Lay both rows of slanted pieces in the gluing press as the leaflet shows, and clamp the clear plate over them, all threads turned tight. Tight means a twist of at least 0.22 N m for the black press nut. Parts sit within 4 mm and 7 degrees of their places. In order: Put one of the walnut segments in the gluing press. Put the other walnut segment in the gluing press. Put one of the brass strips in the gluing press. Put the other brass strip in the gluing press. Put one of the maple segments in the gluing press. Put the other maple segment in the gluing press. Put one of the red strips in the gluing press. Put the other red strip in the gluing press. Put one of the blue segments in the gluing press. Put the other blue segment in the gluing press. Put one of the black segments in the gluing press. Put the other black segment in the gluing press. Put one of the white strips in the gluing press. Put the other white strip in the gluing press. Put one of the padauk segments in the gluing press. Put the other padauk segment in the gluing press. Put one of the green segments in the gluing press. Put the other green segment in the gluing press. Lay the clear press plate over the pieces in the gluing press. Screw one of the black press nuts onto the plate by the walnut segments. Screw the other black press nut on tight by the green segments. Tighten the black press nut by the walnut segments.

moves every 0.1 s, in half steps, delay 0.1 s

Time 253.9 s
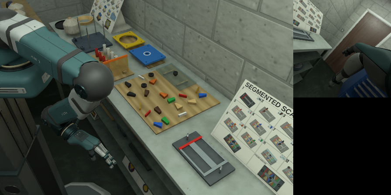C541 R455696387540588476571453447096t515488623i521606624m504606625e463600376

hold
B500500496
B500500487
B500500474
B500500460
B500500449
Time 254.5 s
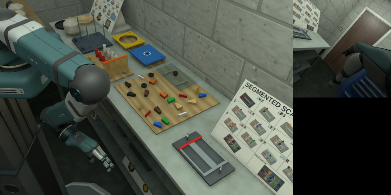C541 R453696383539588474568453443096t515488623i521606624m504606625e461600373

R499500499 B500500440
B500500433
B500500427
B500500425
B500500425
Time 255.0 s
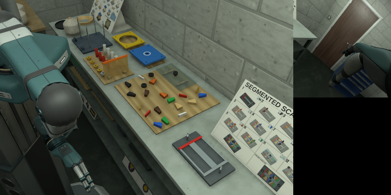C541 R441696366531588465552453428096t515488623i521606624m504606625e447600355

B500500426
B500500430
B500500438
B500500447
B500500457
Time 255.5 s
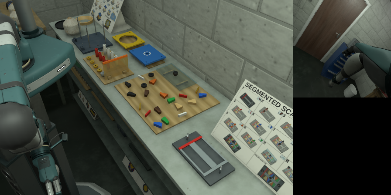C541 R424696352521588458532453417096t515488623i521606624m504606625e427600340

R500500500 B500500469
B500500482
B502500494
R501500501 B509500500
B521500502
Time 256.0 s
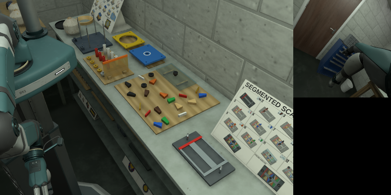C541 R418696349518588457525453415096t515488623i521606624m504606625e418600335

B534500501
B545500501
B553500500
B559500500
B563500500
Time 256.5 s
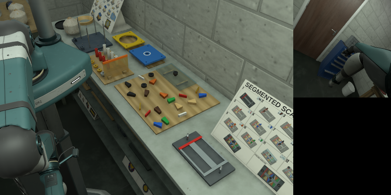C541 R436696335518588457525453415096t515488623i521606624m504606625e433600323

B564500500
B563500500
B558500500
B551500500
B542500500
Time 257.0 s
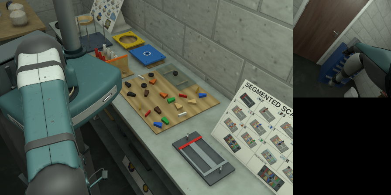C541 R462696314518588457525453415096t515488623i521606624m504606625e460600302

B531500500
B518500500
B507500501
B500500506
B499500514
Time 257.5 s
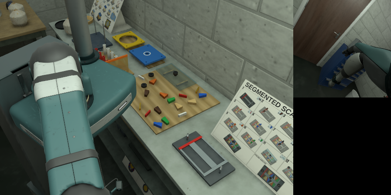C541 R471696307518588457525453415096t515488623i521606624m504606625e471600293

B500500522
B500500530
B500500539
B500500546
B500500553
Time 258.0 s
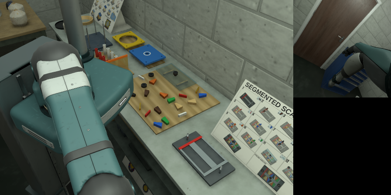C541 R479696312523588459534453419096t515488623i521606624m504606625e479600297

B500500559
B500500565
R501500501 B500500570
B500500574
B500500578
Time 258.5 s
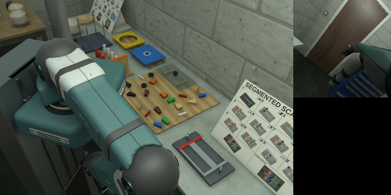C541 R494696325532588466553453429096t515488623i521606624m504606625e497600310

R500500500500500500500 B500500580
B500500582
B500500582
B500500582
B500500582
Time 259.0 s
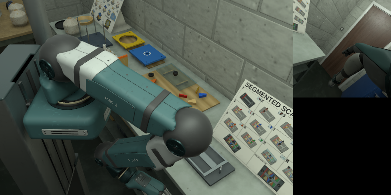C541 R509696347541588477572453448096t515488623i521606624m504606625e516600333

B500500580
B500500577
B500500574
B500500570
B500500564
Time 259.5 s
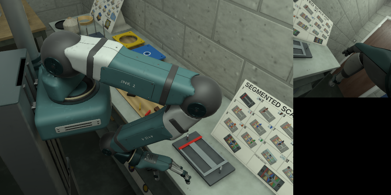C541 R516696371546588490584453471096t515488623i521606624m504606625e526600360

B500500559
B500500552
B500500545
B500500537
B500500530
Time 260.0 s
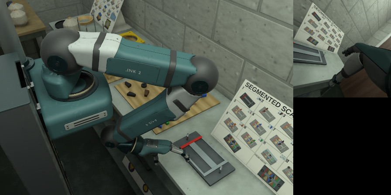C541 R516696388547588499588453489096t515488623i521606624m504606625e529600381

B500500522
B500500513
R501500499
hold
hold
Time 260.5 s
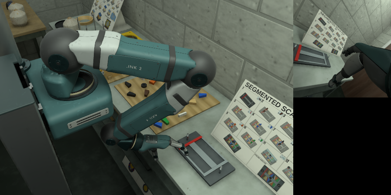C541 R516696392547588502588453494096t515488623i521606624m504606625e529600388

hold
R500498503
R500492521500492503500
R498482544500482506500
R501472565498472509500
R505466582496466513500
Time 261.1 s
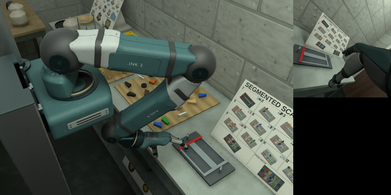C541 R516694397545589505589455499096t515488623i521606624m504606625e529597393

R518460594495464517500
R531456603495464520500
R533452610493464520500
R525452613491464522500
R509450607488468522500
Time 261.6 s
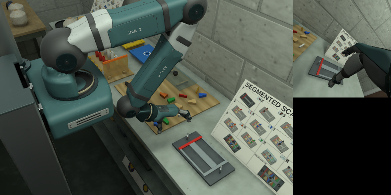C541 R521683422528595512590470531096t515488623i521606624m504606625e522564418

R493450601488470522500
R485452594488472519500
R487454593488472516500
R495458595489476515500
R504462592491480513500
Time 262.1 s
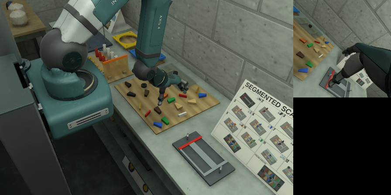C541 R520671449507600505581491558096t515488623i521606624m504606625e499533429

R506470580492484509500
R506478562496488504500
R502488537499494501500
hold
R499500501
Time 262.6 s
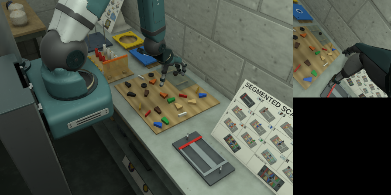C541 R521664467500600500573500568096t515488623i521606624m504606625e489525431

hold
R500502500500500500500
R499506501
R500516500e500516500
R500528500e497528497
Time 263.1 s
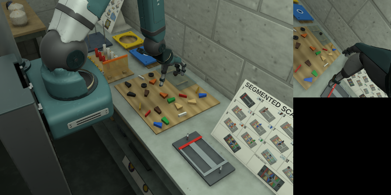C541 R521665467500600500573500568096t515488623i521606624m504606625e489526431

R500536500e497538497
R500544500e501544501
R500554500e507552507
R500550500e506548505
R500542500e501542501
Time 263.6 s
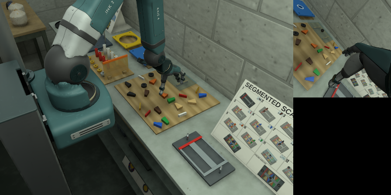C541 R521677467500600500573500568096t515488623i521606624m504606625e489537432

R500540500e500540500
R500538500e499538499
R500538500e499540499
R500542500e500542500
R500544500e500542500
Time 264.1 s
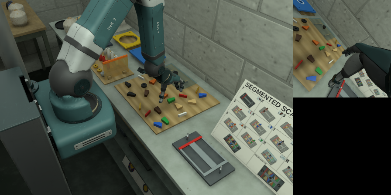C541 R521688467500600500573500568096t515488623i521606624m504606625e490548432

R500542500e500542500
R501540499e500540500
R501536499e499538499
R500538500e499540499
R500540500e500542500
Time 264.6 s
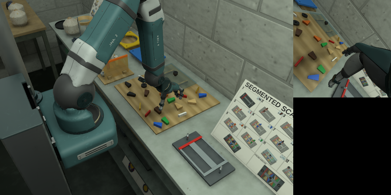C541 R521699467500600500573500568096t515488623i521606624m504606625e490559432

R500540500e500540500
R500540500e500540500
R500538500e499538499
R500532500e494534495
R500522500e493524493
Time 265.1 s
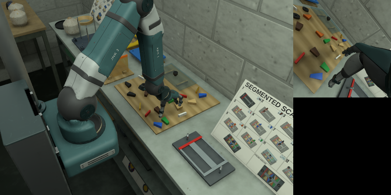C541 R521710467500600500573500568096t515488623i521606624m504606625e490570432

hold
hold
hold
hold
hold
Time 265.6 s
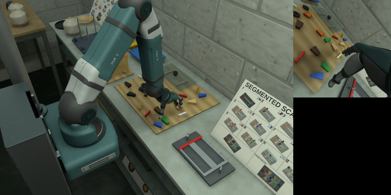C541 R521712467500600500573500568096t515488623i521606624m504606625e489573431

Ri501506498m500507499
Ri502511495m500519494
Ri502511495m500521493
Ri501510495m500521491
Ri501510495m500518490
Ri501510494m500515491
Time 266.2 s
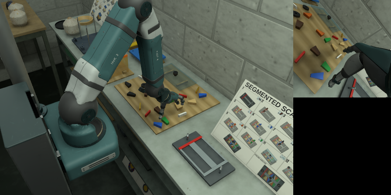C541 R521712467500600500573500568096t515488623i523615620m504628619e489573431

Rm500511493
Rm501508495
Ri500501499m501506496
Rm500506496
Rm500505496
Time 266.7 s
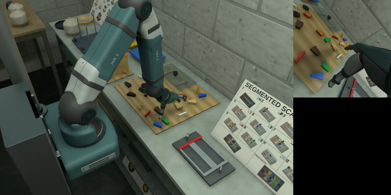C541 R521712467500600500573500568096t515488623i524625614m505646608e489573431

Rm500505496
R500502500500502503500m500503497
R497504506497512519500
R496504513491526535500
R498500523486538546500
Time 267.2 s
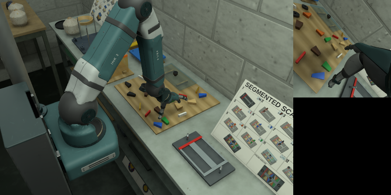C541 R521712467495600499576505565096t515487623i524625614m504653602e488573431

R502496531480548552500
R505496537476552551500
R509500538473550545500
R512508532475542534500
R511516523480532522500
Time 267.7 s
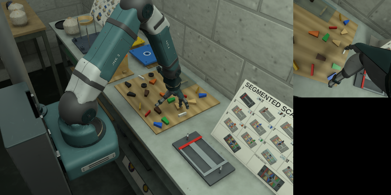C541 R520712476450586494583550525096t515488623i524625614m504653602e490577435

R505512512489516512500
R502504504496504504500
hold
hold
hold
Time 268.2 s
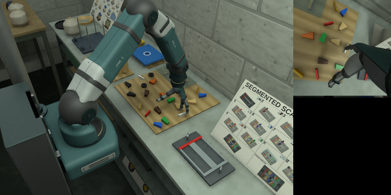C541 R521713479440580494579561507096t515488623i524625614m504653602e493583439

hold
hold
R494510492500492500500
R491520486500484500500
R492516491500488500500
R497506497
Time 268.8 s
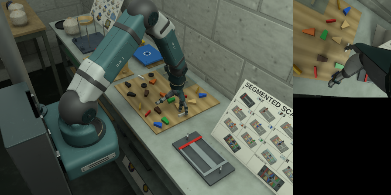C541 R520716477440580490579561513096t515488623i524625614m504653602e494584439

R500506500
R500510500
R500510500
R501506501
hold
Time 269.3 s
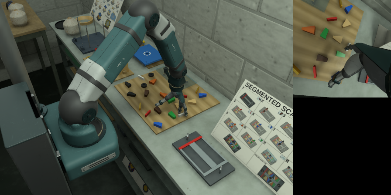C541 R519718477440580489578561513096t515488623i524625614m504653602e494585440

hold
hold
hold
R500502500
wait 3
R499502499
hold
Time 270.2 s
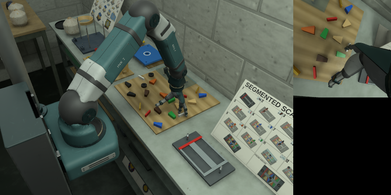C541 R519719477440580490579560513096t515488623i524625614m504653602e494586440

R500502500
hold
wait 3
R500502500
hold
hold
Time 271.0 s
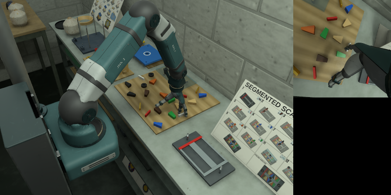C541 R519719477440580490578561513096t515488623i524625614m504653602e495586440

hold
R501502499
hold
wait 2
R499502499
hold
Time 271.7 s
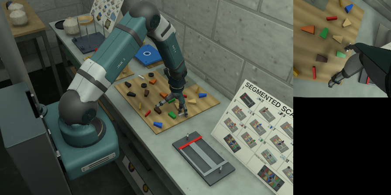C541 R520720477440580490579560513096t515488623i524625614m504653602e495586440

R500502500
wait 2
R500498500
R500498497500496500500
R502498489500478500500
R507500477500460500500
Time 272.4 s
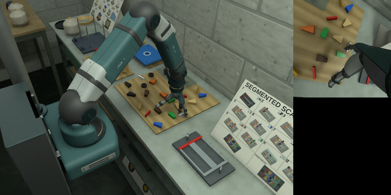C541 R520720476441580488578560516096t515488623i524625614m504653602e495586440

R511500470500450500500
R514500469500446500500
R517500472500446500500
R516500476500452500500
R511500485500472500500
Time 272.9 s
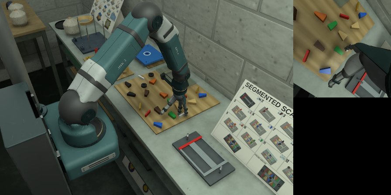C541 R523720469451580464564560547096t515488623i524625614m504653602e497586438

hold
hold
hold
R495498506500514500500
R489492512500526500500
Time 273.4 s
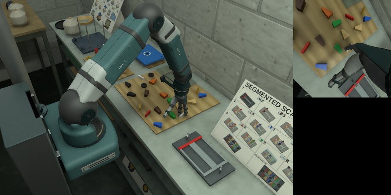C541 R524720467456580459559560554096t515488623i524625614m504653602e498586437

R485472511500518500500
R479458505500506500500
R446464503
R411482506
R387494509
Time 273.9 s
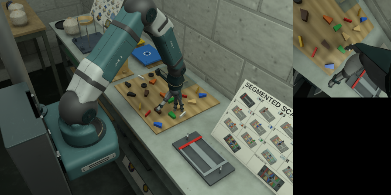C541 R515713469452580465564560547096t515488623i524625614m504653602e492580437

R382498509
R387500506499498501500
R400502504499496501500
R421508504500494500500
R443514500500494500500
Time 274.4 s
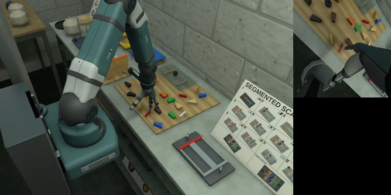C541 R485713471452580463563560549096t515488623i524625614m504653602e477573441

R470510500
R490504499
hold
hold
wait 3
R504510501
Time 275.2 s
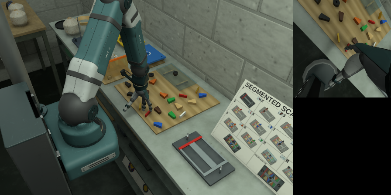C541 R480714471453580462562560550096t515488623i524625614m504653602e473573444

R504520501
R503526500
R501524499500496500500
R511514491500476500500
R520504480500454500500
